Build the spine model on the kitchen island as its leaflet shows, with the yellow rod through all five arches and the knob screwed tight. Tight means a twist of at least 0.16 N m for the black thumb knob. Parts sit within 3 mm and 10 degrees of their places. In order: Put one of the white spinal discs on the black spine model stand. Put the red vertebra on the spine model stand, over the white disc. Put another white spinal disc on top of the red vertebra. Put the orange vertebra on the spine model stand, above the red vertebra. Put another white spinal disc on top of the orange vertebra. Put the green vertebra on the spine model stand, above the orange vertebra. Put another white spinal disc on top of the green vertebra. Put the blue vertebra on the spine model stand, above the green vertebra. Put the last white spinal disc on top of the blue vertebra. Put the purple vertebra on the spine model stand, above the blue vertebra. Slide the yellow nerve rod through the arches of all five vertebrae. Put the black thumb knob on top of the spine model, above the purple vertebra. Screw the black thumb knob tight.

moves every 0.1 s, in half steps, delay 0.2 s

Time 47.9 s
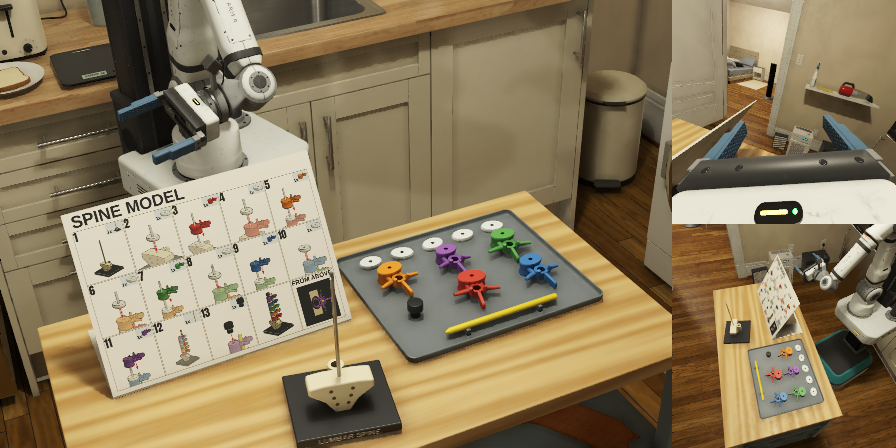C533 R405687609419507441442470576110e421616700

hold
R509498504500496500500
R523498512502492500500
R546494523505484497500
R571492537513476491500
R589490547522470485500
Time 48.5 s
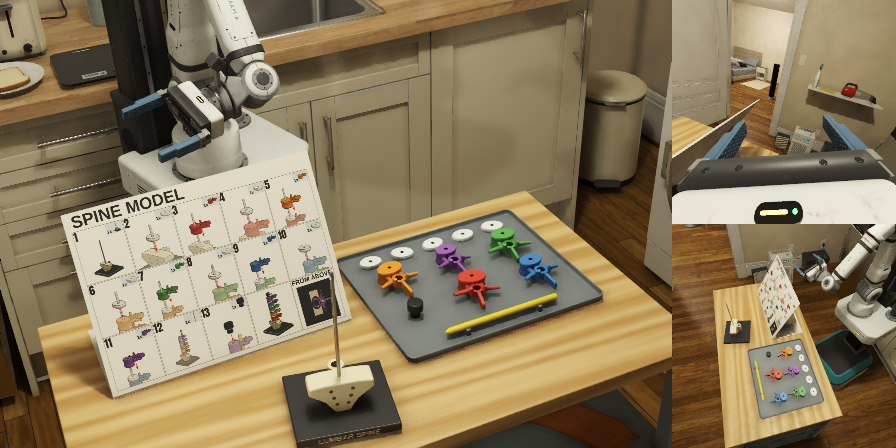C533 R408687610422507438439469573110e420616701

R601490553531466481500
R605490552537462480500
R603490552537460480500
R600490551537458482500
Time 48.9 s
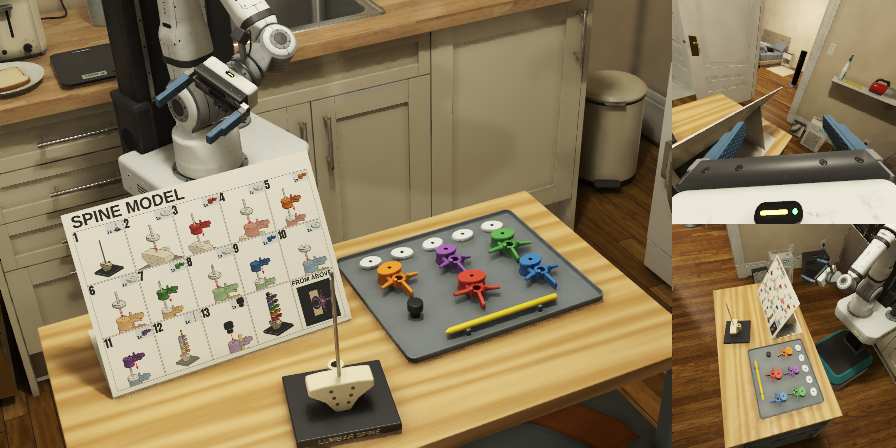C533 R426685620438525426423466553110e410617714

R600490551538458484500
R600490551536456485500
R599490553534454487500
R599490553534452489500
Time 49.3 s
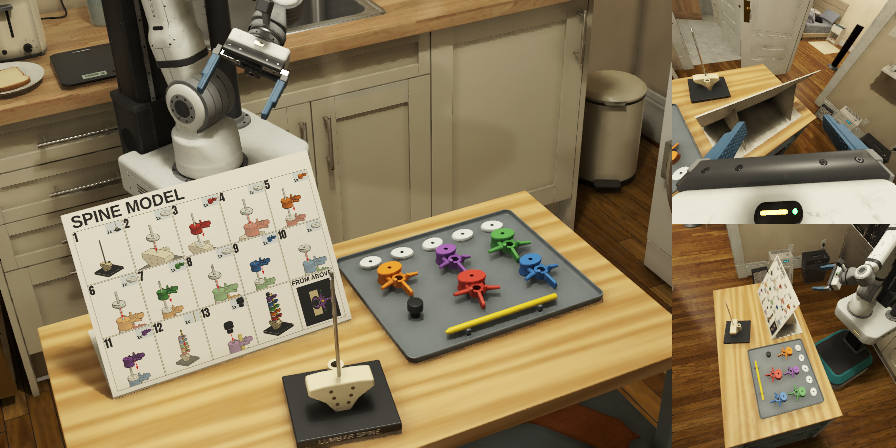C533 R447683630464550421408466520110e395619721

R599488555533452491500
R601488557531452492500
R602490559529450492500
R602490561529448492500
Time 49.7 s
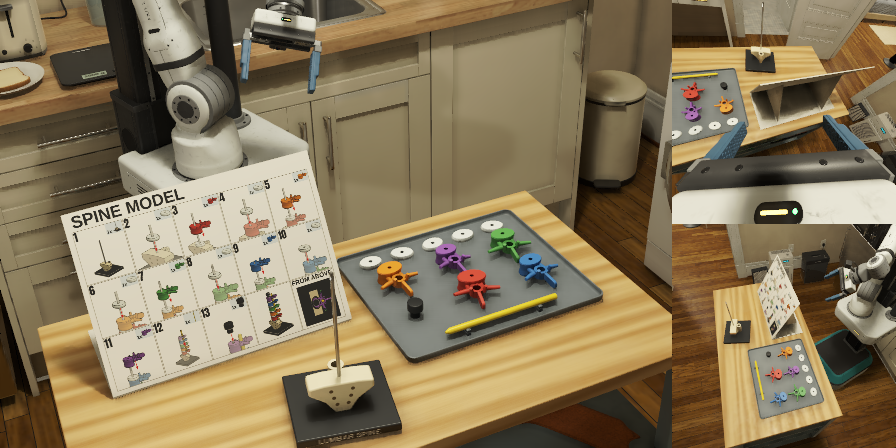C533 R466681641493569428405472483110e387621720

R605492562527448494500
R605492564525448493500
R607496566523446493500
R610498567521446492500
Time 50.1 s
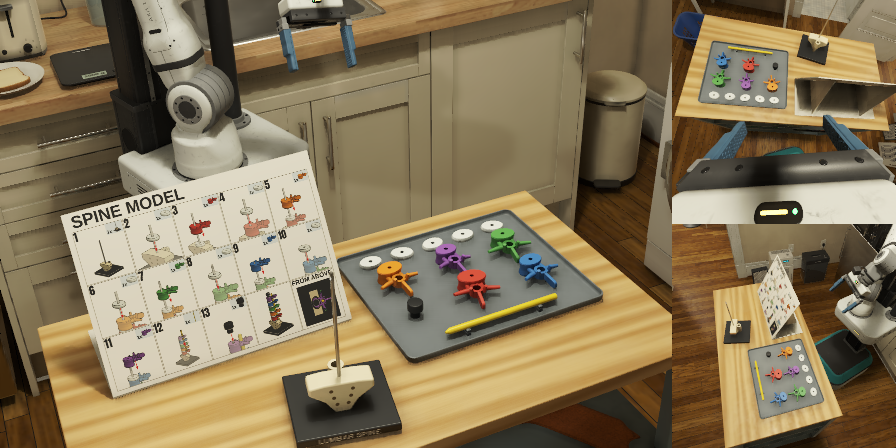C533 R487679653518581444417482447110e388621717

R613502571519446492500
R606508568517450494500
R594514560514458497500
R573516546510470498500
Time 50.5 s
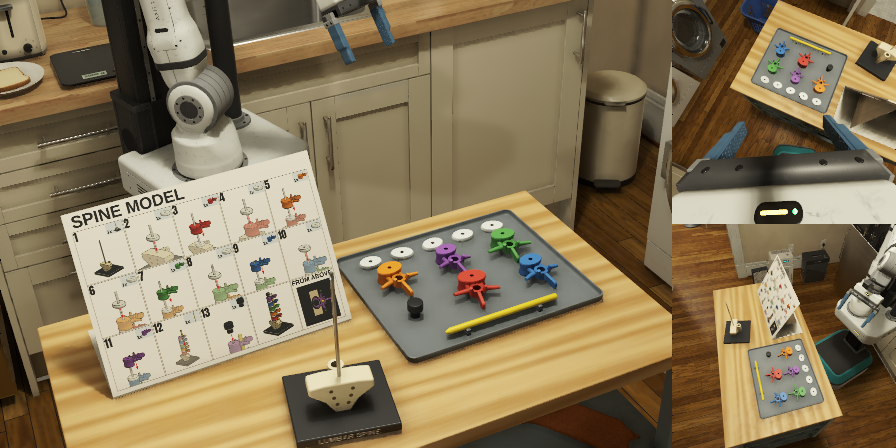C533 R509679666539586466441494419110e396618713

R552516532506480499500
R531512522504490501500
R519508512502494502500
R511506506
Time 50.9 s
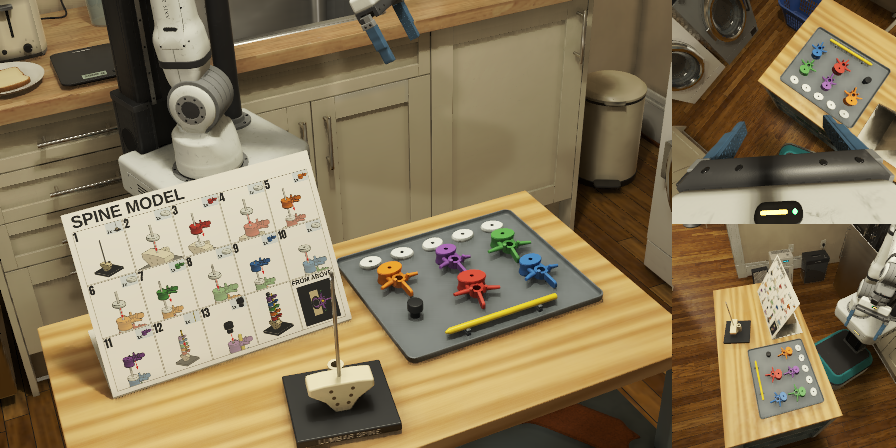C533 R522682675544587479458499409110e406617710

hold
hold
hold
B501500495
B502500481
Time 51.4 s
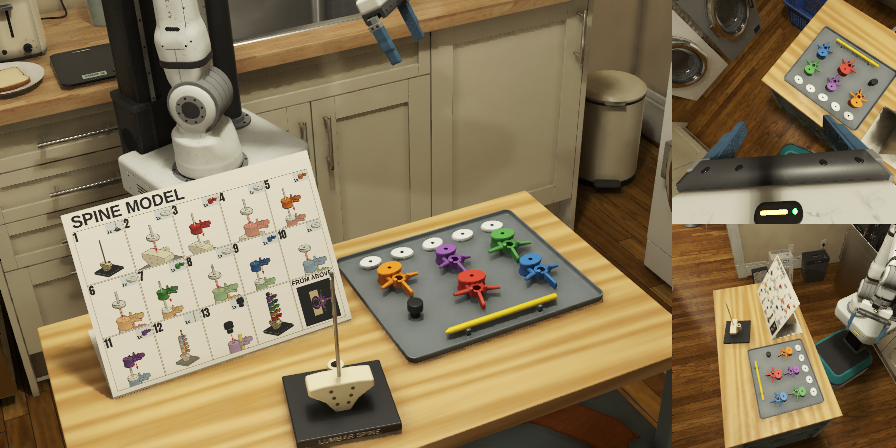C533 R524683676544588480459500409110e409616709

B504500460
R500500498 B506500438
R499500496 B508500421
B508500411
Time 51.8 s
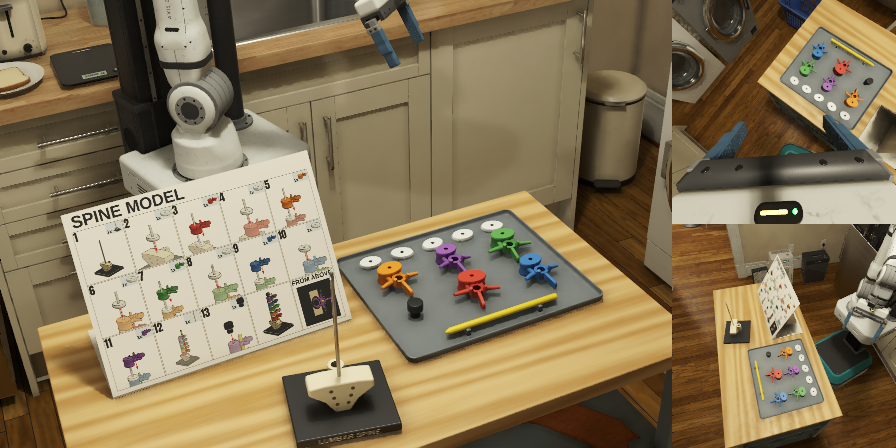C533 R523683671543588478456500410110e409616708

B507501409
R500500500500502500500 B505500416
B503500432
R498500502500500500500 B502499454
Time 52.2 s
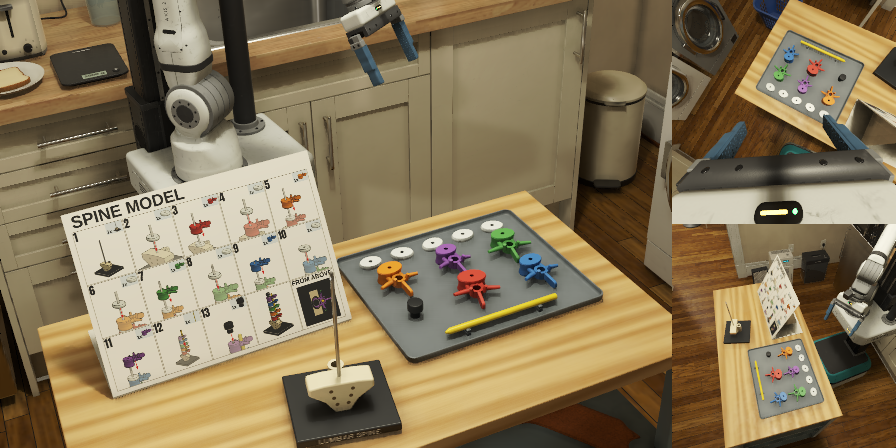C533 R516683650539588472442500418110e409616705

R501498506 B508497473
B519497484
B532498491
R504502497 B541499497
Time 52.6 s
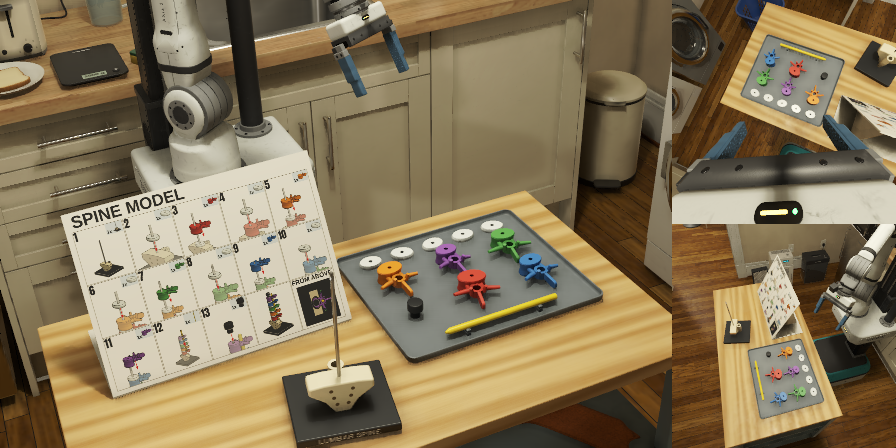C533 R510683639537588468435500424110e409616704

B543499499
B540499500
B532499501
B520499502
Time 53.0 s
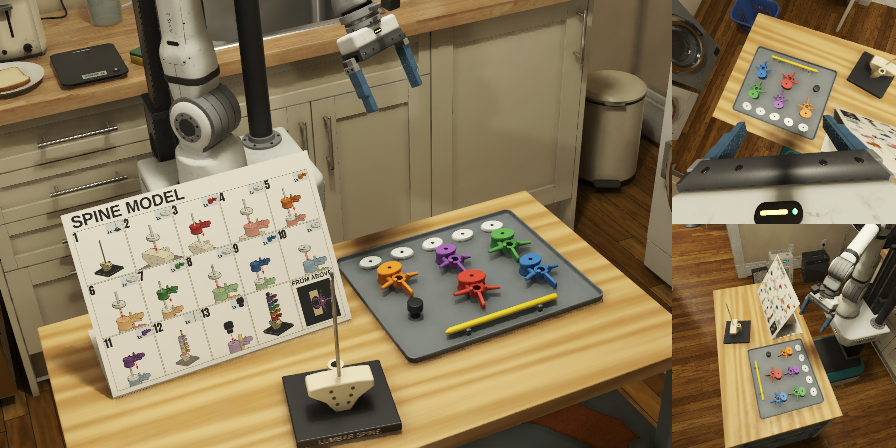C533 R516683623536588468434500425110e415616691

hold
hold
hold
hold
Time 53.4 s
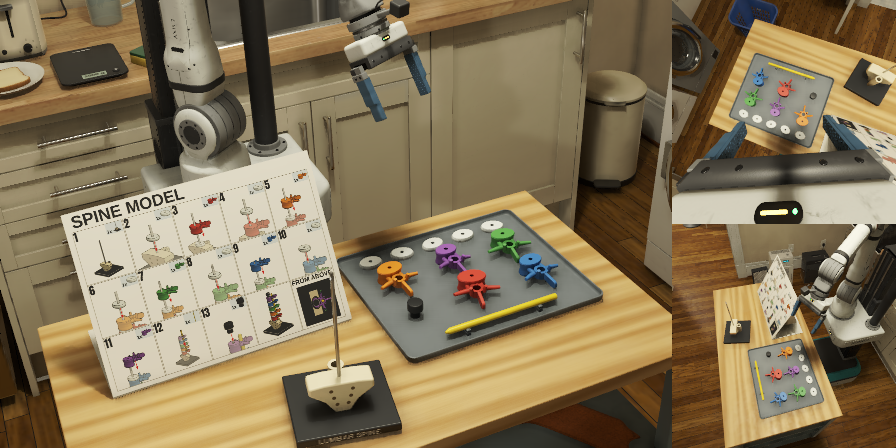C533 R518683617536588468434500425110e418616682

hold
R500500500
hold
hold
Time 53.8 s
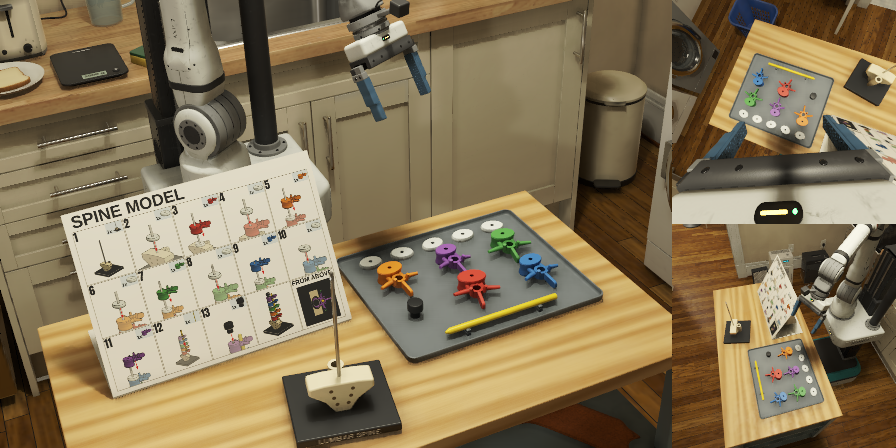C533 R518683617536588468434500425110e418616682

R498516502501502504460 B500500500
R497536507502506508460
R494562509498518511460
R492578510494530511460
R488592513488540511467
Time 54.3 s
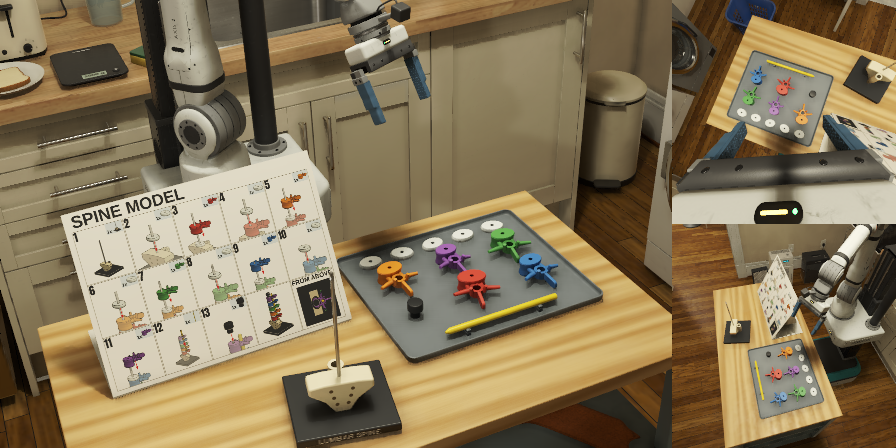C533 R518686617533589468432499426106e420616681

R491596514483542508500
R493598514478538500500
R493596514477534497500
R494596511476530491500
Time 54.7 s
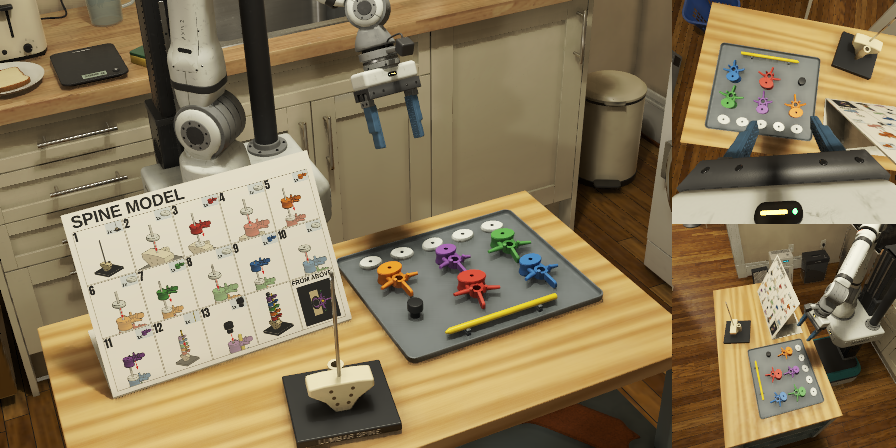C533 R517704620518588455417489445070e426616678

R496596511477526486500
R498598509482522481500
R499596506485518478500
R500592502491516477500
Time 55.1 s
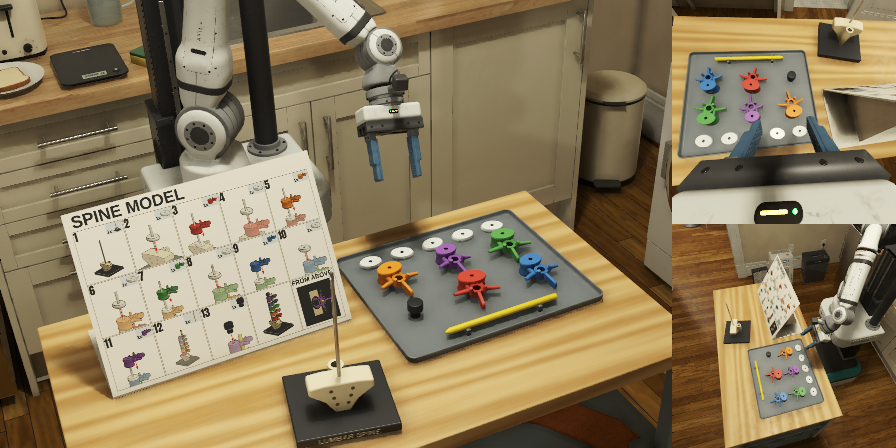C533 R516724622511578439407486466064e440617675

R502584500496514478500
R502566498499512486500
R501548496
R501528496
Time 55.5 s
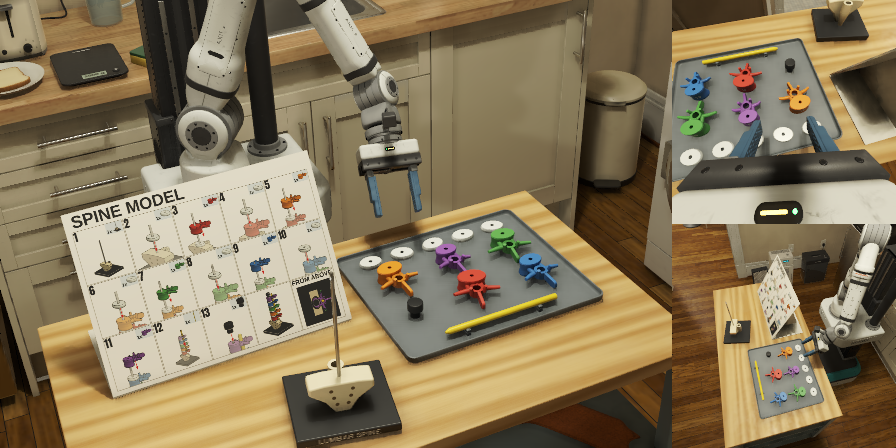C533 R516742623514572432403498478064e458622673

R499516496500502500500
hold
R500502500
hold
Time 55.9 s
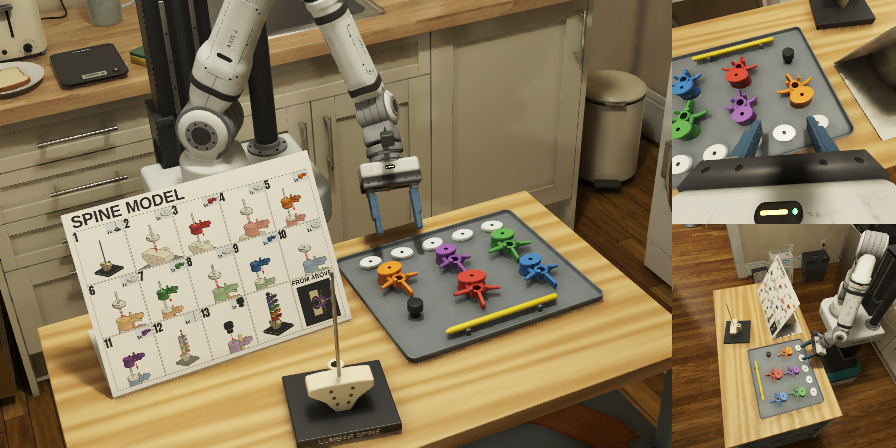C533 R516750622514572432402500481064e466625671

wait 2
R502512498500502500491
R505526495
R507536494500502502500
R505536497500502500500
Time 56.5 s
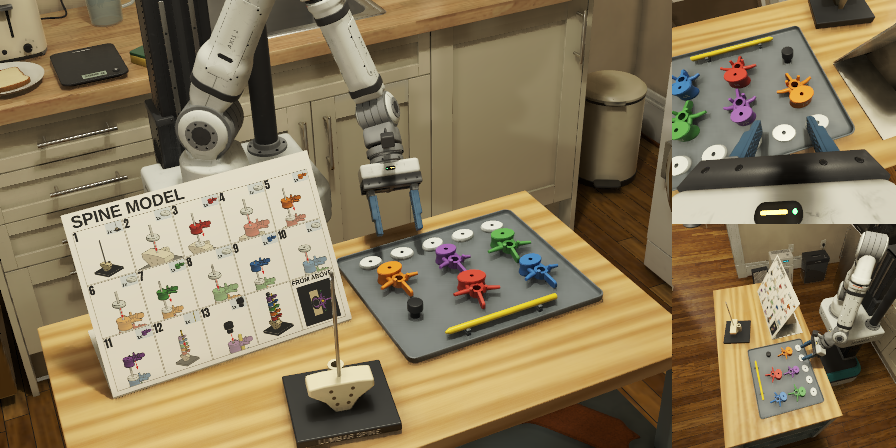C533 R516751622513572432402501481064e467626671

R502534498500502500500
R500530500
R500524500
R500516500
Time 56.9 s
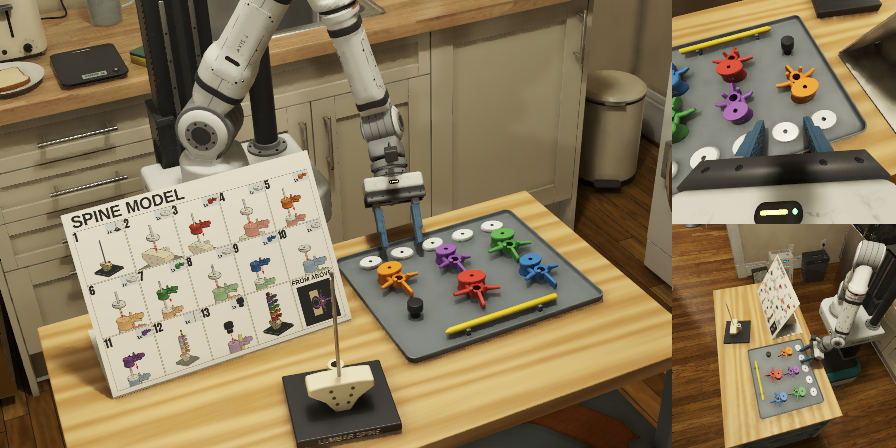C533 R517758621512572431401500483055e475630669

hold
hold
hold
R500500500500500500460
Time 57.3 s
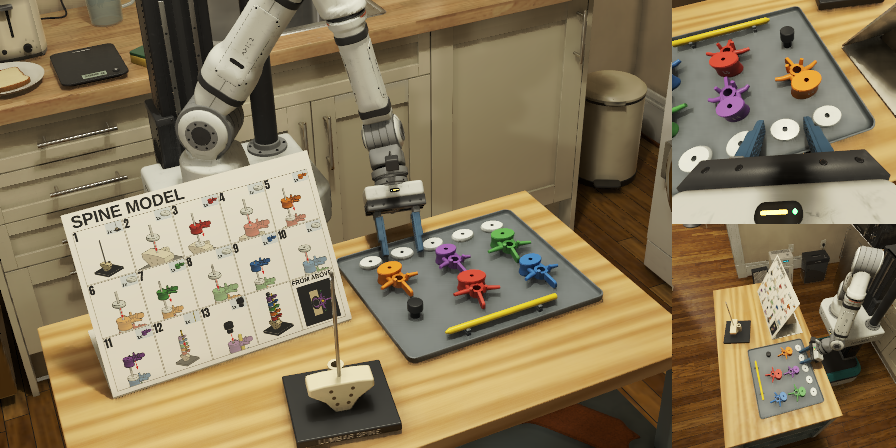C533 R517762621512572432401500483055e479632669

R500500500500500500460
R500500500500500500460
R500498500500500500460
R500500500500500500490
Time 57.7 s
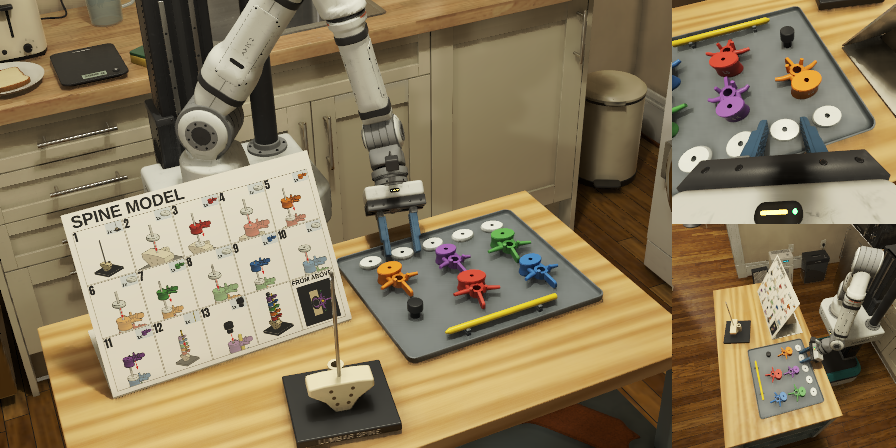C533 R517762621512572432401500483044e479632669

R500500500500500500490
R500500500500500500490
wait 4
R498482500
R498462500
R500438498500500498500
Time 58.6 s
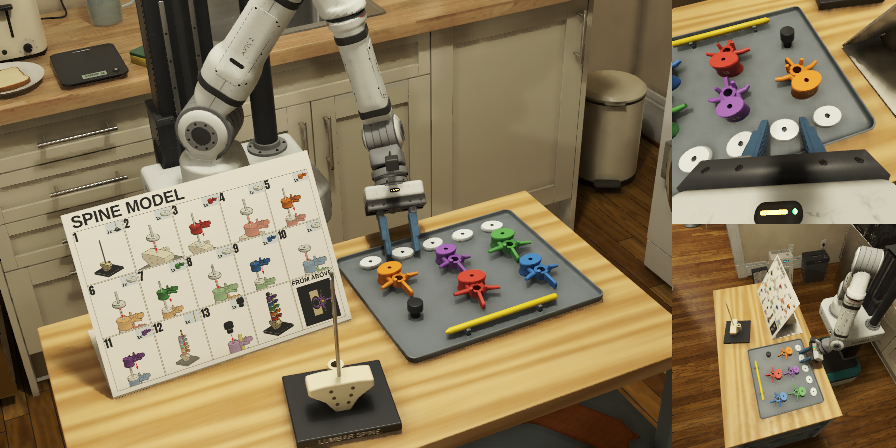C533 R517762621512572432401500483043e479632669

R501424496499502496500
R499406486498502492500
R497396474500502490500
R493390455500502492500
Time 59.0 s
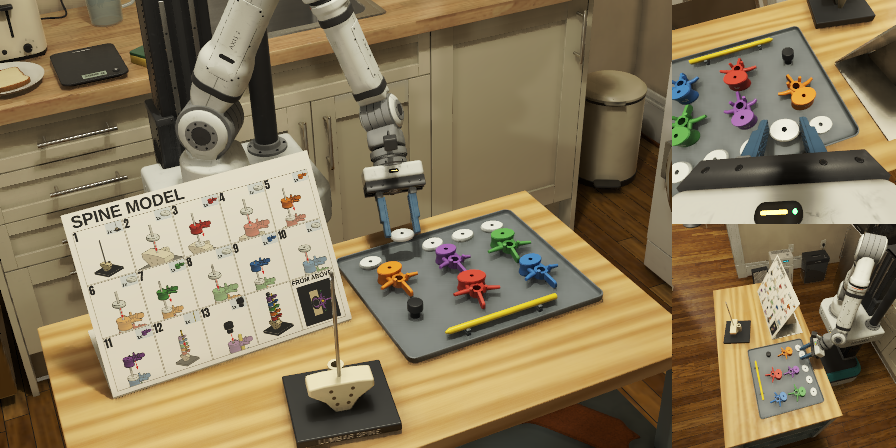C533 R517749621513571431401502484044e468626670

R490390441501502496500
R488394431
R487398425500502498500
R487404417500502500500
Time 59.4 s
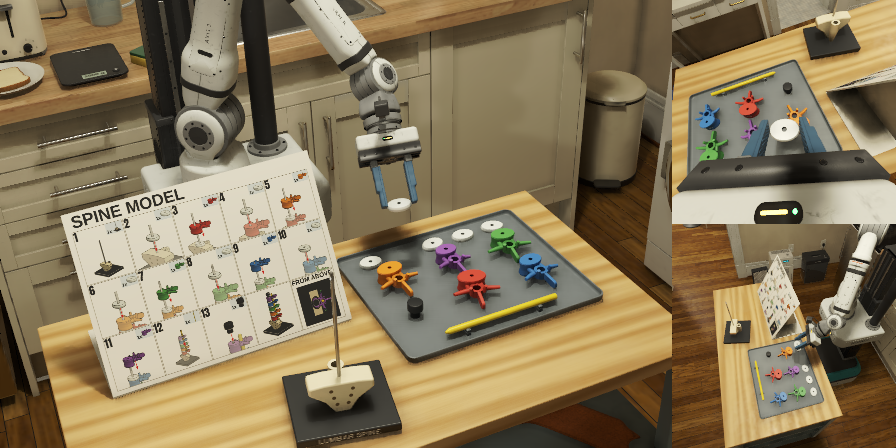C533 R515726611516571431401507485043e447619672

R486408411
R485414407500500502500
R485418405500498500500
R483422399498496502500
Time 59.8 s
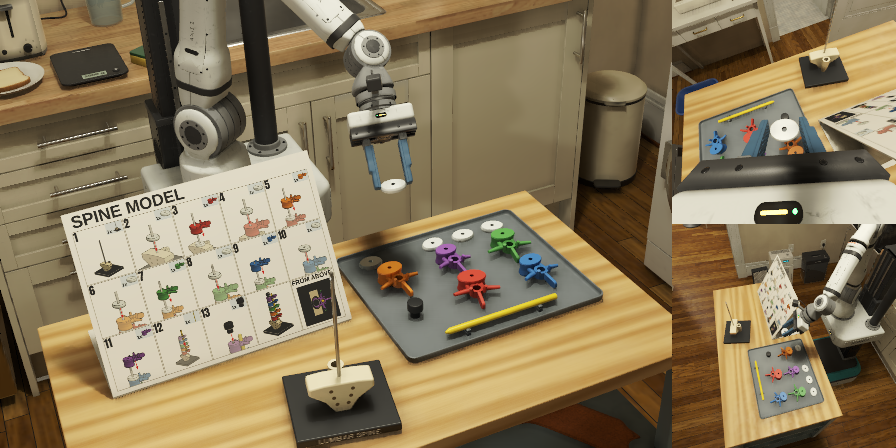C533 R512707594515571432401507486043e435617673

R482428393498496502500
R481438389497494505500
R483448387497492505500
R481464388497494507500
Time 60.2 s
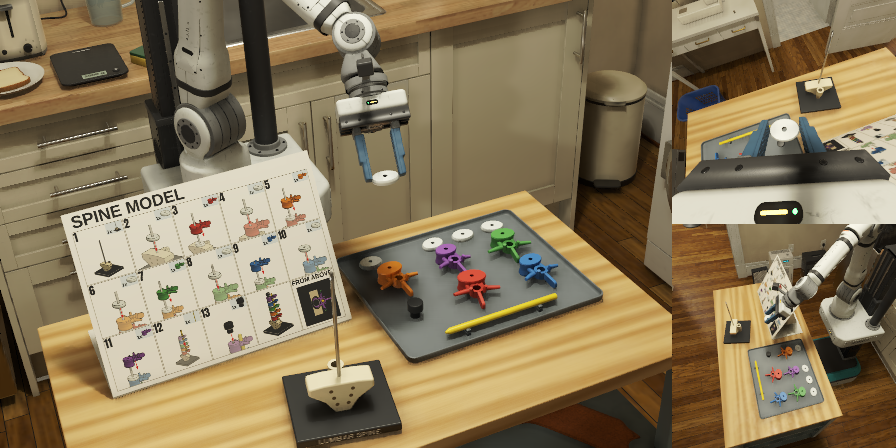C533 R508692573516572432402506484043e433617672

R483482395499496506500
R485498419
R491506447498500502500
R494506471498502502500
